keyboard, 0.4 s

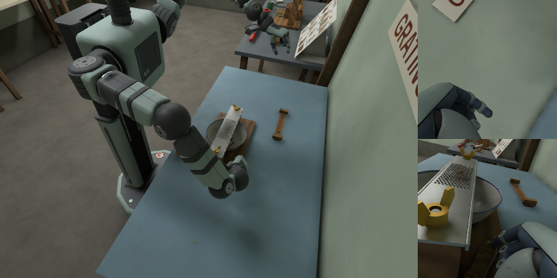R 84 722 504, -40 82 41, 72 0 69, 35, tips 13 11 104, 12 80 106, 5 37 57, -9 34 51. L 319 480 925, 34 91 -24, -74 42 53, 25, tips 12 -13 105, 13 -65 105, 5 -36 62, -9 -34 56. Base. Camera 751, 1 75 66, 100 -1 0

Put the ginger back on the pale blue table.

R> d10 r22 s11 x15 index 1 -1 0 middle 0 0 -2 ring 0 1 -2 L> x1
